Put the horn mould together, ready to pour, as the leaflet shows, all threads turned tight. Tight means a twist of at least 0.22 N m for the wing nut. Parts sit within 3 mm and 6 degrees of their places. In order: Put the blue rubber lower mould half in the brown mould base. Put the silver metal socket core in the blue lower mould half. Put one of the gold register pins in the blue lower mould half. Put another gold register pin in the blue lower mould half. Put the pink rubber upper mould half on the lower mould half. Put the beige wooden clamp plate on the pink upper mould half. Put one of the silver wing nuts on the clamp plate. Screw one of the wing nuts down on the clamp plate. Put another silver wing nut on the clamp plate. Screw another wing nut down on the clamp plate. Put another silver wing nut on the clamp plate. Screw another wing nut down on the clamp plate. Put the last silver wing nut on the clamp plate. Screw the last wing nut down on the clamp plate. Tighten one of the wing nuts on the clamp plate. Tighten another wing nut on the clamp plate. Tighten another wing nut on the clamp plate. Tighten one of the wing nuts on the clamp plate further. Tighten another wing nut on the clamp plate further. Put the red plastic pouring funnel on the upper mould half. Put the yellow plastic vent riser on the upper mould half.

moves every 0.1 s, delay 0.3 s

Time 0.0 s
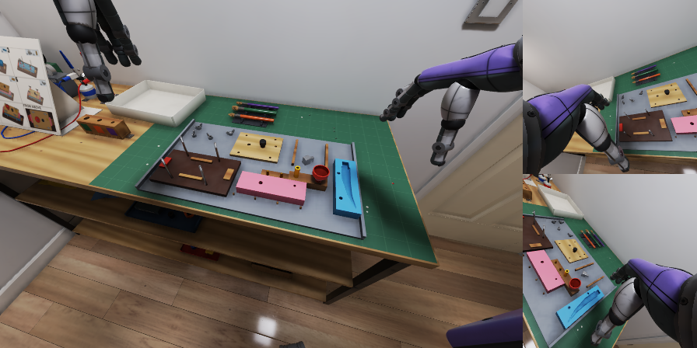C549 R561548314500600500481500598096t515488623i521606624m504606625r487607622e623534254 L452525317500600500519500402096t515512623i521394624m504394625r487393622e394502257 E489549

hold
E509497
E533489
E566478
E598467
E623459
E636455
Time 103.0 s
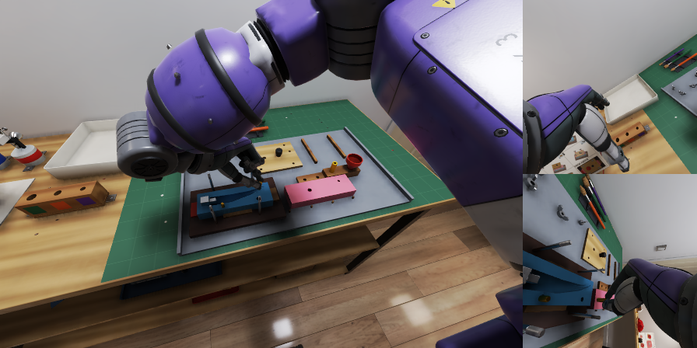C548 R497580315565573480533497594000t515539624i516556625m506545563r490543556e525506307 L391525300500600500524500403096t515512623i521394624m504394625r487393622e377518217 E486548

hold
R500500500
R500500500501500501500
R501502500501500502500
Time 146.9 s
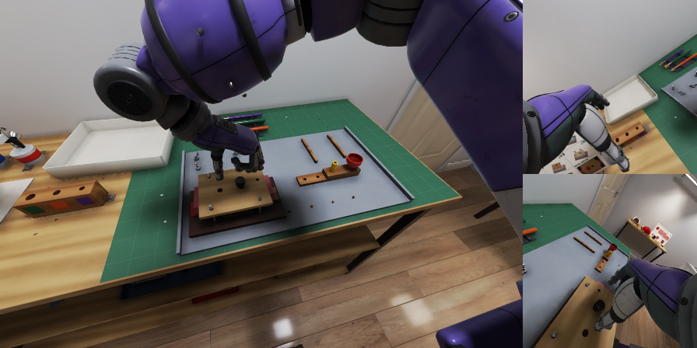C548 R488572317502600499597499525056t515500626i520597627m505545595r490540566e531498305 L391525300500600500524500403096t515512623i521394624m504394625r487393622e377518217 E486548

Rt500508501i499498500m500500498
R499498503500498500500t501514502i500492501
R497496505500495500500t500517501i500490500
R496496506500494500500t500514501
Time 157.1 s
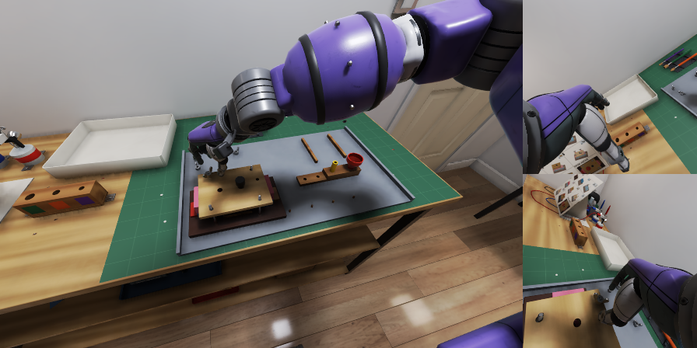C548 R469579327491599505415490552028t515518624i515578624m506543571r490540565e566511309 L391524300500600500524500403096t515512623i521394624m504394625r487393622e377518217 E486548

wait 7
R498501499499500498500
R495502497497500494500
R492503497495500490500
R489505497493500486500
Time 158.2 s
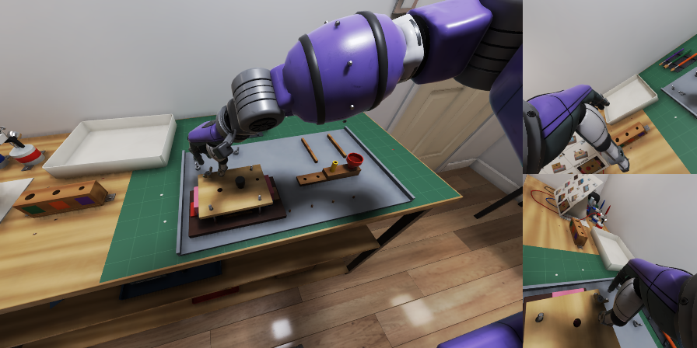C548 R469579327491600504415490552028t515517624i515577625m506543574r490540566e566511309 L391524300500600500524500403096t515512623i521394624m504394625r487393622e377518217 E486548

R488506498492500486500
R490505499492500488500
R494503499495500492500e479497500
R498500500498500496500
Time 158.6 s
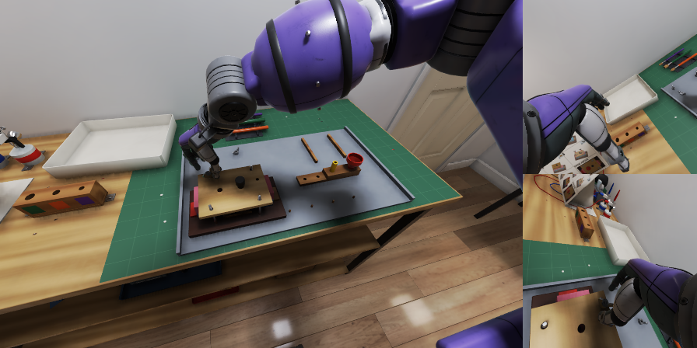C548 R466581326508600496415509552028t515517624i515577625m506543574r490540566e556507310 L391524300500600500524500403096t515512623i521394624m504394625r487393622e377518217 E486548

hold
R500501500
hold
R497500498
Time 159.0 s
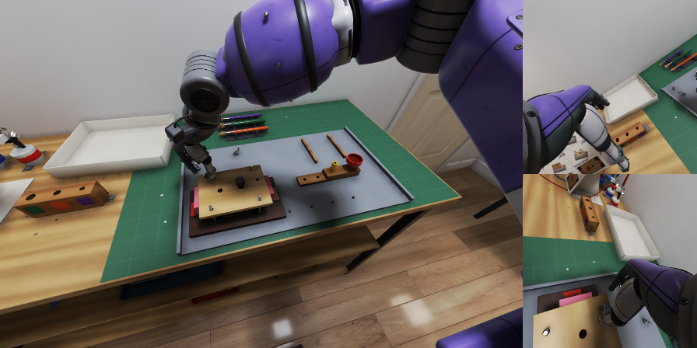C548 R464582325518598489416521551028t515517624i515577625m506543574r490540566e547506310 L391525300500600500524500403096t515512623i521394624m504394625r487393622e377518217 E486548

R492500495
R488501497
R486501502
R487500507
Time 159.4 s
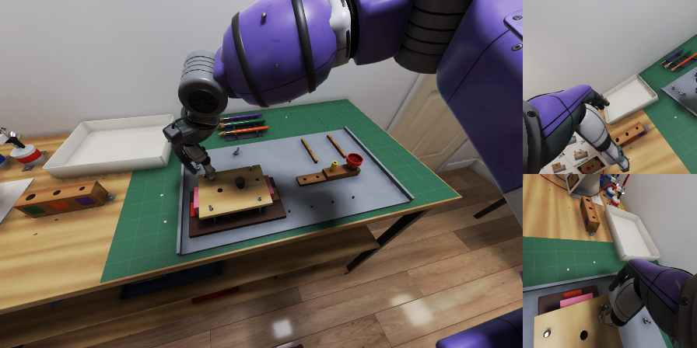C548 R463583325518598489416521551028t515517624i515577625m506543574r490540566e547506310 L391525300500600500524500403096t515512623i521394624m504394625r487393622e377518217 E486548

R489500511
R495500514t501505500
R501500516t500506500
R507500515t498507500
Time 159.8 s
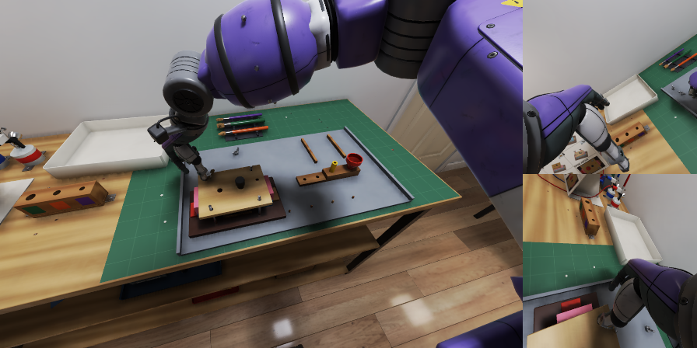C548 R459583325518598489416521551032t514513624i515577625m506543574r490540566e542508310 L391525300500600500524500403096t515512623i521394624m504394625r487393622e377518217 E486548

R512500512
R515500507t495503499
R517501501t494500499e516495499
R516501495
